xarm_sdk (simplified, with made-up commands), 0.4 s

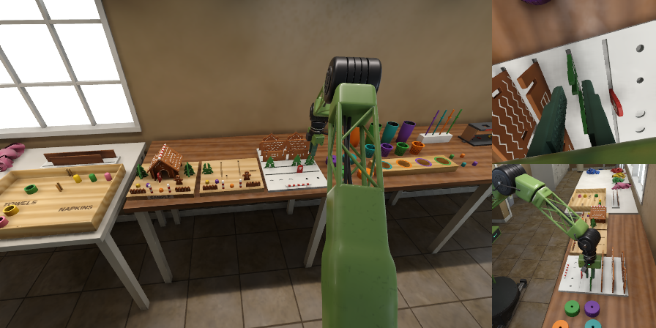R 990 -276 72, 0 0 -100, -100 0 0, 22. Base. Camera 26 186 757, 80 -9 -60, -11 -99 0
arm.set_servo_cartesian([989.9, -275.7, 71.6, 179.9, -0.1, -89.9])
arm.set_gripper_position(177)
base.move(0.0, 0.0, 0.0)

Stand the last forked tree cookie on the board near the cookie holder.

arm.set_servo_cartesian([990.9, -275.0, 35.7, 179.8, -0.1, -90.0])
base.move(0.0, -0.1, 0.0)
